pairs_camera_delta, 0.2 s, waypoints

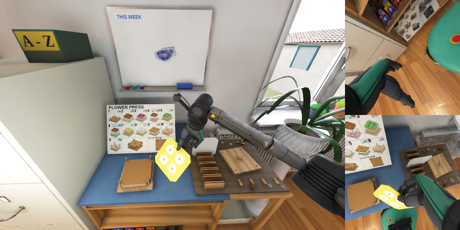R 31 133 510, -52 82 22, 52 10 85, 0, tips 16 41 125, 24 54 125, 7 54 125, -10 42 56, -22 42 51. L -378 856 384, -17 97 15, 7 17 -98, 96, tips 15 12 123, 21 -106 124, 4 -106 125, -13 -107 122, -28 -104 102. Base. Head -3 26. Camera 1392, 0 -87 -50

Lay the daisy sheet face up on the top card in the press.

R: position x=-27 y=+9 z=+12 rotation rx=-5.0 ry=+3.4 rz=+7.1 thumb thumb_x=+2 thumb_y=+15 thumb_z=-5 index index_x=-1 index_y=-6 index_z=-2 middle middle_x=+0 middle_y=-7 middle_z=-3 ring ring_x=+0 ring_y=-1 ring_z=+0 little little_x=+1 little_y=-1 little_z=+0 | L: position x=+0 y=+0 z=+0 thumb thumb_x=+0 thumb_y=+0 thumb_z=+0 | base forward=+0 left=+0 turn_left=+0.0
